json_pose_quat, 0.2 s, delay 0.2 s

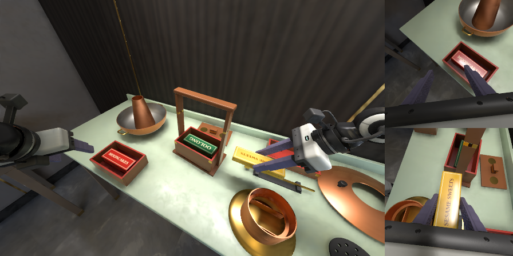R 392 -259 160, 32 49 -81, 83 -55 0, 55. L 452 344 196, 55 17 -82, 30 -96 0, 80. Base. Head -6 40. Camera 154 -8 524, 76 -8 -64, -10 -100 0
{"right": {"position": [0.392, -0.259, 0.160], "rotation": [0.146, -0.839, -0.450, -0.268], "gripper": 0.055}, "left": {"position": [0.452, 0.344, 0.196], "rotation": [0.045, -0.943, -0.142, -0.298], "gripper": 0.080}, "base": [0.000, 0.000, 0.000], "head": [-0.098, 0.700]}

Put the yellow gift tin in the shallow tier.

{"right": {"position": [0.420, -0.352, 0.147], "rotation": [0.143, -0.842, -0.445, -0.267], "gripper": 0.045}, "left": {"position": [0.452, 0.344, 0.197]}}
